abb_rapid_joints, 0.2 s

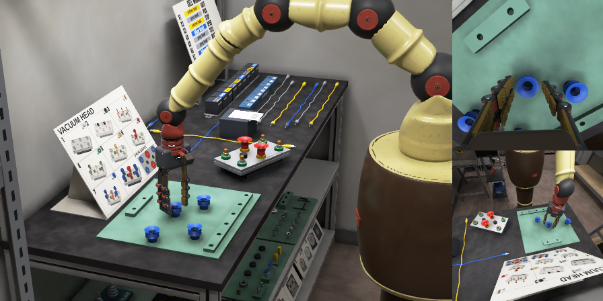R joints 16 49 30 62 0 38 34, 698 -194 52, 0 0 -100, -77 -63 0, 54. Torso joints 414. Camera 510 1630 1006, 2 -92 -40, -100 -2 -1
MoveAbsJ [16.3,49.3,30.0,62.1,0.2,38.3,34.3], vmax, fine, tool0;
g_MoveTo 54.2;
Set_torso [413.6];

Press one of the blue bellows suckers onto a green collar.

MoveAbsJ [16.2,49.8,29.8,61.7,0.1,38.6,34.4], vmax, fine, tool0;
g_MoveTo 14.2;
